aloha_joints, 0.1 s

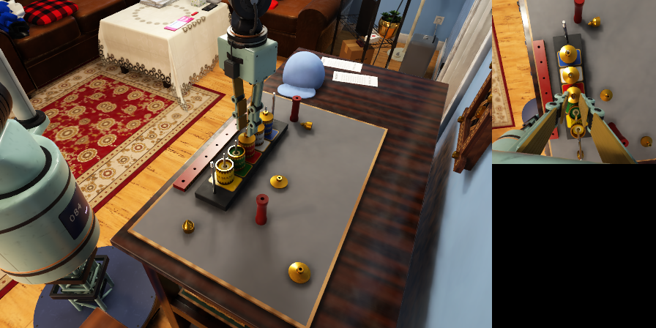R joints -14 26 122 -1 32 149, 628 147 149, 0 0 -100, 72 -70 1, 28. Torso joints 186. Camera 622 -562 707, 0 70 -71, 100 0 0
[-0.243, 0.451, 2.122, -0.010, 0.566, 2.592, 0.16, 0.186]

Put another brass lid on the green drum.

[-0.220, 0.433, 2.083, -0.008, 0.625, 2.567, 0.16, 0.186]
